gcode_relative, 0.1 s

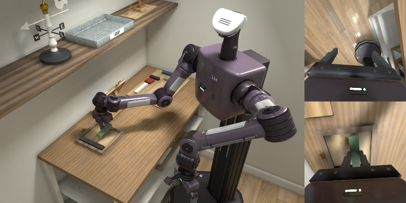R 565 -352 69, -1 0 -100, -54 84 1, 26. L 424 287 174, 0 0 -100, 0 -100 0, 110. Base. Camera 845 831 1152, -36 -72 -60, -89 45 0

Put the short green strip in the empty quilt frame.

T1 G91 G1 X17.0 Y-17.4 Z-2.7 A0.0 B0.0 C0.0 S16.2
